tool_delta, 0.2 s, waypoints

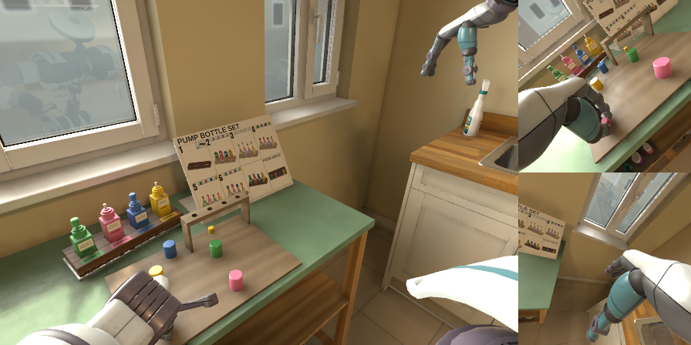R 499 136 814, 0 100 0, -24 0 97, 119, tips 21 -14 152, 30 130 154, 6 130 155. L -211 574 403, -3 100 6, 44 7 -89, 7, tips 22 -42 153, 34 -71 155, 8 -68 154. Base. Camera 1455, -1 46 89, 100 2 0

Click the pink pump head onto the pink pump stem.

R500500500 L498492486500500500493t502482494i498510497m500506497
